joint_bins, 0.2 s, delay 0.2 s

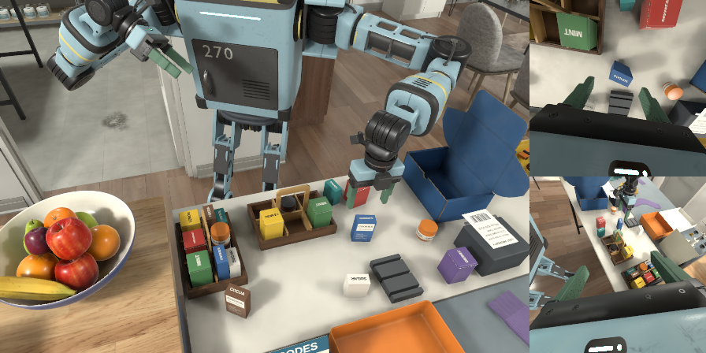R joints 72 36 -35 129 -86 78 -29, 351 -43 394, 8 81 -58, 91 18 38, 110. L joints 87 75 -85 105 -97 82 -123, 412 441 145, 2 0 -100, -46 89 0, 80. Torso joints 501. Base. Camera 1069 342 786, -71 -18 -68, -25 97 1

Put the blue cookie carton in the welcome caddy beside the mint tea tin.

128 128 128 128 128 128 128 255 123 127 126 124 126 122 114 185 128 128 128 128
